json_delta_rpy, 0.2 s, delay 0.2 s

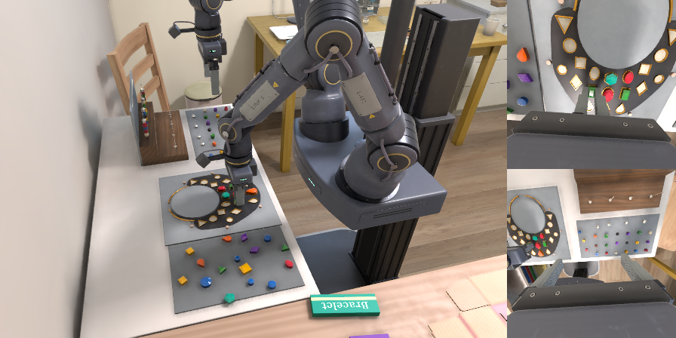R 408 -179 1034, 0 0 -100, 0 -100 0, 110. L 396 92 824, 0 0 -100, 0 -100 0, 11. Camera 555 830 1497, -21 -77 -61, -97 26 0

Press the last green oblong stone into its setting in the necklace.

{"left": {"position": {"x": 0.0, "y": 0.1, "z": -6.3}, "grip": 0.00}}
